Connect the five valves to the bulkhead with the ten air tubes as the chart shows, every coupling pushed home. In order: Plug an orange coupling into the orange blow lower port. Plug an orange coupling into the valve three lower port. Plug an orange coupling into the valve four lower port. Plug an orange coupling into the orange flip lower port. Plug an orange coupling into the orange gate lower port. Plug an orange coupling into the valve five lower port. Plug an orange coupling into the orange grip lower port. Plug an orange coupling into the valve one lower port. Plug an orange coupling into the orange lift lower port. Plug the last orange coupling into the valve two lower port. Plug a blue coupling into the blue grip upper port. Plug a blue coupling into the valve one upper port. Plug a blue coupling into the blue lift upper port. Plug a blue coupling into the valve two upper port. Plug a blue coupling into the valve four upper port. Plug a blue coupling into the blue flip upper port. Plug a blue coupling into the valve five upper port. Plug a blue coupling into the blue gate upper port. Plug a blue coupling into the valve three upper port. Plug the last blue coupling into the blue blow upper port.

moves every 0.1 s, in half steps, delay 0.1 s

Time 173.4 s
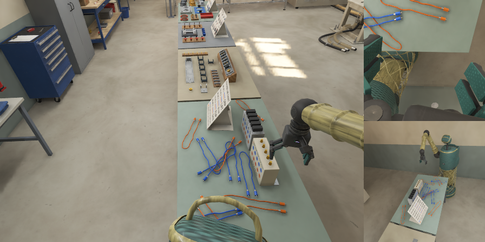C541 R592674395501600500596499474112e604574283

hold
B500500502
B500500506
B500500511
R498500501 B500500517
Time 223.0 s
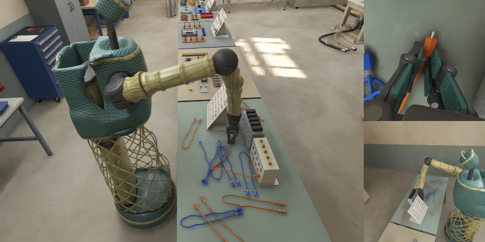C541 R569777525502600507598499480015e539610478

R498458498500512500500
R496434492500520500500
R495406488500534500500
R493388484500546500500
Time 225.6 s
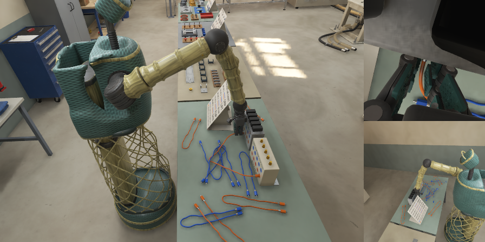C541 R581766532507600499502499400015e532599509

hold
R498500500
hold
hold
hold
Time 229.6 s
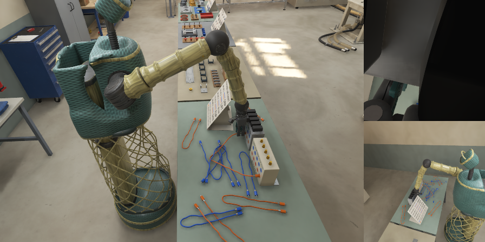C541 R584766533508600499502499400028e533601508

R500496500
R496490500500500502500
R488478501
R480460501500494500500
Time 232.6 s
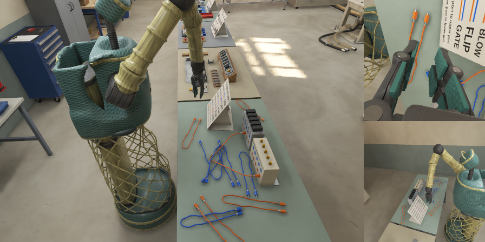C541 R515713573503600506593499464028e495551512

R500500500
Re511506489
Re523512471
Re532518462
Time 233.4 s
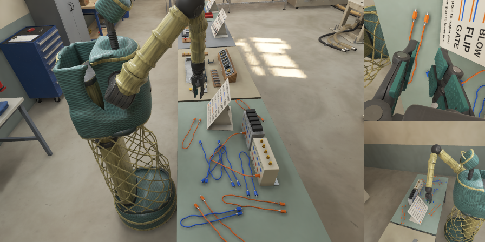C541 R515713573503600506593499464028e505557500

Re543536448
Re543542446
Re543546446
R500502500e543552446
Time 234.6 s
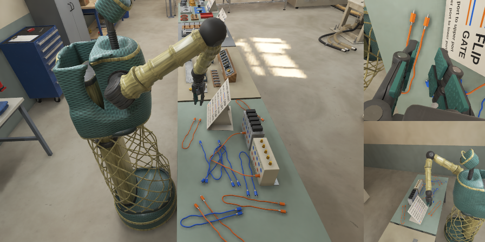C541 R516734574503600506594500465028e528585493

R500598506500498498500e527564555
R500598506e525568553
R502598506e526572549
R502596504e524574543
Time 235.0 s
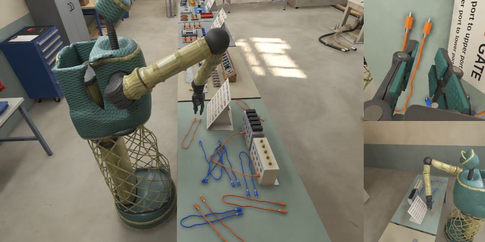C541 R516756575503600506594499466028e534601504

R500588504500498500500e520574535
R498576502e517566525
R500564500
R500544500
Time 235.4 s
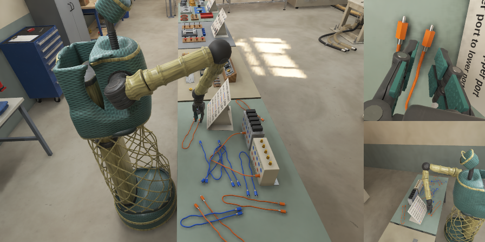C541 R516773576502600506594500466028e538615510

R500526500
R500512500
R500504500
hold
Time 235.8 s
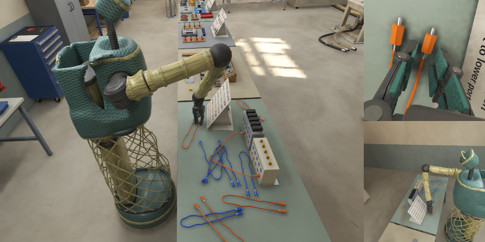C541 R516777576503600506594500467028e538618512

hold
R502502504
R502502506
hold
R502502504
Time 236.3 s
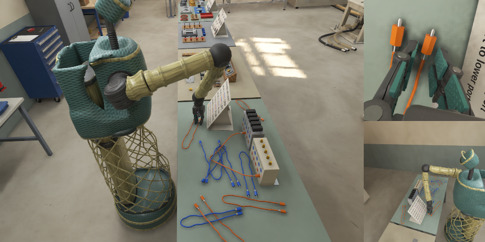C541 R516777577503600506594500467028e538618512

hold
hold
R502502502502500498472
hold
hold
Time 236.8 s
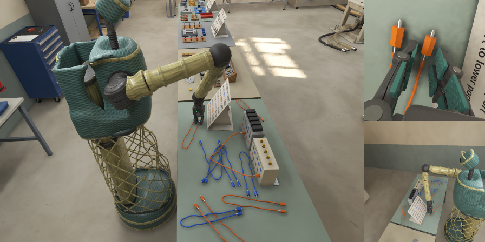C541 R516777577503600506594499467022e538618512

hold
hold
hold
R502492500
R502480498
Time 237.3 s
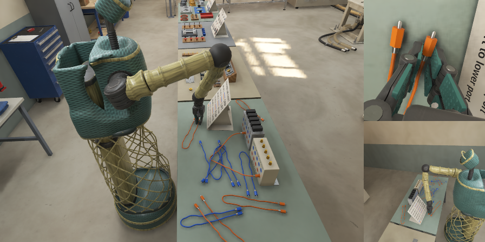C541 R516777577503600507594499467015e538618512

R504456492500502500500
R505434486e490440467
R509408476e482420451
R514388469500502502500e473404437
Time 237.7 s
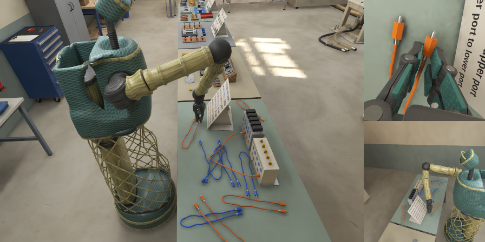C541 R517766575504600507594499466015e535605505

R516376465500504502500e466398422
R516376463e464408410
R522390457498506500500e467426404
R533412450498512502500
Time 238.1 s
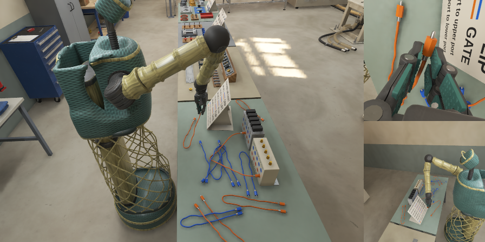C541 R521740567504600507593499464015e528585487

R547450438500520502500
R560486429500528502500e490492425
R572522419498536500500e503514438
R582546416498544500500e510528450
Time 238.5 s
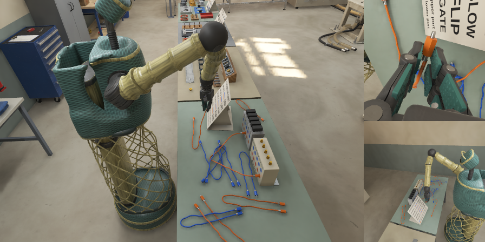C541 R532731553504600506585500448015e525583470

R592554420498552500500e514534463
R596554425498558500500e515536473
R599552433498564498500e517538483
R603552439498568498500
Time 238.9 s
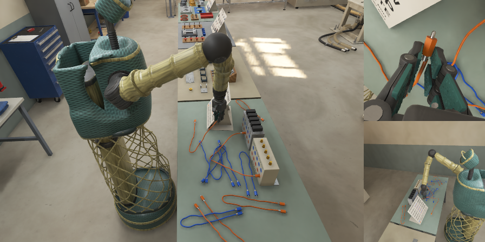C541 R552742536505600504558500419015e529592462

R601552445498566498500
R595554451500562498500e522548501
R576558462500550498500e524552505
R557560473500536498500e523552513
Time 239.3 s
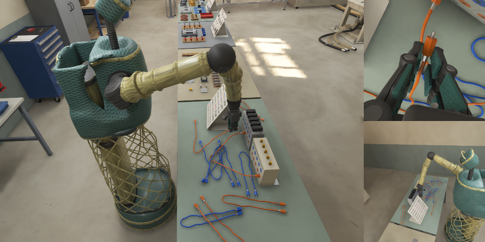C541 R573754524506600501514500401015e534603461

R535554488498520498500e519544519
R518544497
R506528502
R502514502
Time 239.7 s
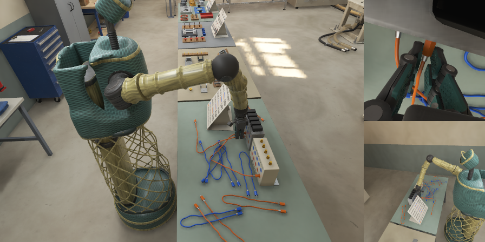C541 R580765522506600499502499400015e537610464

hold
hold
R500500502
hold
hold
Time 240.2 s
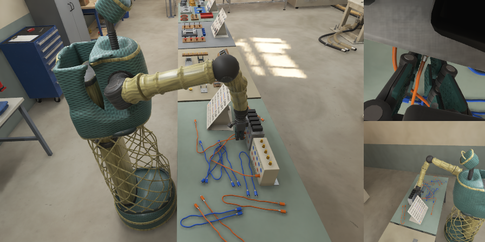C541 R580766522507600499502499400015e537611464

R502498502
R504498504
R508498504
R510500502
R510500500
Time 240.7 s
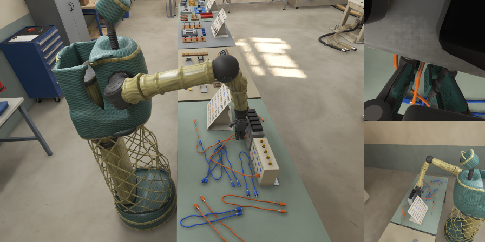C541 R582766523507600499502499400015e538612464

R510500500
R512500501
R514500501
R516500501
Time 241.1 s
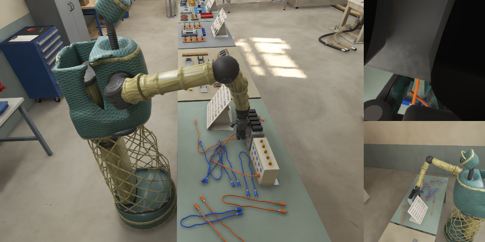C541 R583766523506600499502499400015e538613464

R518500501
R516500501
hold
R502500500
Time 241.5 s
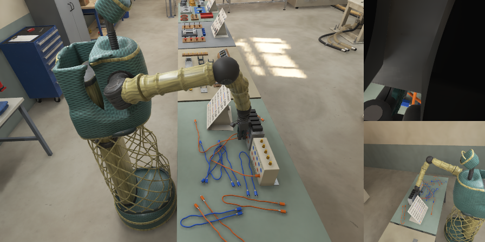C541 R584766523506600499502499400015e538614464

hold
hold
hold
hold
hold
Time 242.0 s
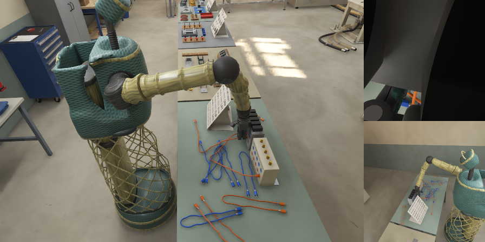C541 R584766523506600499502499400015e538613464

R504500502
R506500502
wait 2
R502500500
R498500502
hold
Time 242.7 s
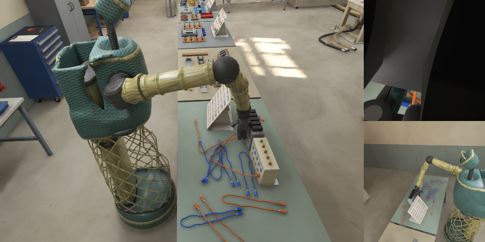C541 R584766523507600499502499400015e538613464

R498500502
hold
hold
R498500502500500500515
R498500502500500500513
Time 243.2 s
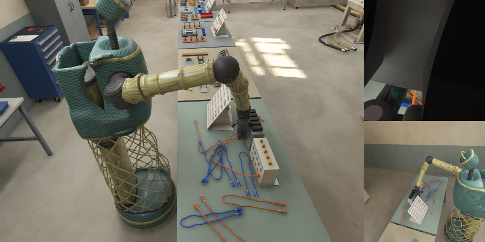C541 R584766523507600499502499400018e538612465

hold
hold
R498496500
R498488500
